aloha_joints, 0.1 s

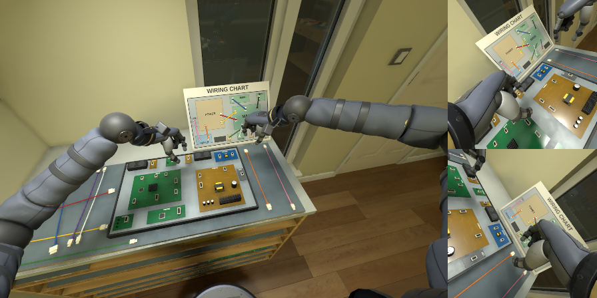R joints 97 51 -105 102 75 -36 20, 602 -166 195, 14 4 -99, 78 62 14, 26, tips 15 17 125, 15 73 126, 6 44 74, -10 40 66, -22 39 59. L joints 52 40 -47 111 58 -73 39, 541 94 199, -8 -28 -96, -93 36 -2, 26, tips 15 -17 125, 15 -73 126, 6 -43 74, -10 -40 67, -22 -39 60. Torso joints 792. Base. Camera 131 -9 625, 70 -8 -71, -11 -99 0
[0.911, 0.692, -0.821, 1.930, 1.013, -1.280, 0.679, 0.27, 0.015, -0.017, 0.125, 0.015, -0.073, 0.126, 0.006, -0.043, 0.074, -0.010, -0.040, 0.067, -0.022, -0.039, 0.060, 1.686, 0.895, -1.840, 1.775, 1.302, -0.636, 0.357, 0.27, 0.015, 0.017, 0.125, 0.015, 0.073, 0.126, 0.006, 0.044, 0.074, -0.010, 0.040, 0.066, -0.022, 0.039, 0.059, 0.792, 0.000, 0.000, 0.000]

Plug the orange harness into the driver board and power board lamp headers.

[0.872, 0.658, -0.834, 1.944, 0.939, -1.258, 0.767, 0.20, 0.015, -0.021, 0.124, 0.015, -0.069, 0.125, 0.006, -0.043, 0.074, -0.010, -0.040, 0.066, -0.021, -0.039, 0.060, 1.653, 0.868, -1.865, 1.687, 1.346, -0.525, 0.137, 0.16, 0.015, 0.026, 0.125, 0.015, 0.069, 0.125, 0.006, 0.043, 0.075, -0.010, 0.040, 0.066, -0.022, 0.039, 0.059, 0.791, 0.000, 0.000, 0.000]
